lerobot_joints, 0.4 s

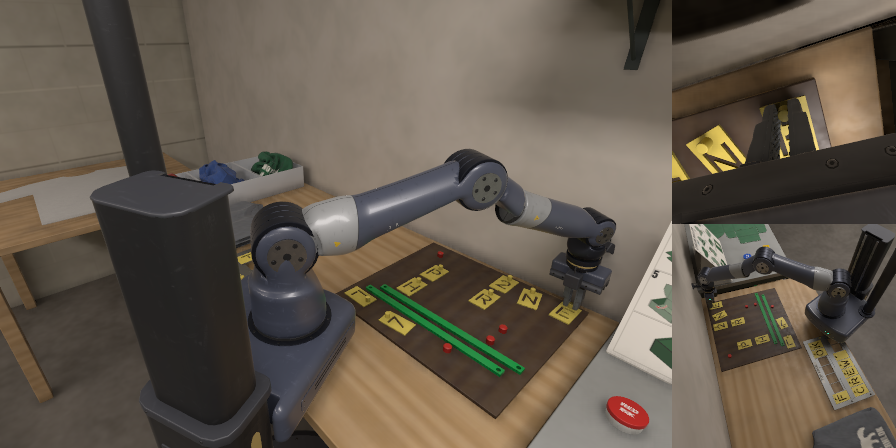R joints 52 82 27 3 63 -28, 503 -539 29, 13 -8 -99, -42 -91 2, 11. Torso joints 549. Base. Camera -420 -342 625, 80 40 -45, 44 -90 -1
{"j1.pos": 51.6, "j2.pos": 81.6, "j3.pos": 27.2, "j4.pos": 3.5, "j5.pos": 62.9, "j6.pos": -28.3, "grip.pos": 10, "t1.pos": 549.3, "forward.pos": 0.0, "left.pos": 0.0, "turn_left.pos": 0.0}

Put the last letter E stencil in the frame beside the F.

{"j1.pos": 50.0, "j2.pos": 71.0, "j3.pos": 41.8, "j4.pos": 3.4, "j5.pos": 58.8, "j6.pos": -26.9, "grip.pos": 6, "t1.pos": 549.4, "forward.pos": -0.1, "left.pos": 0.0, "turn_left.pos": 0.0}
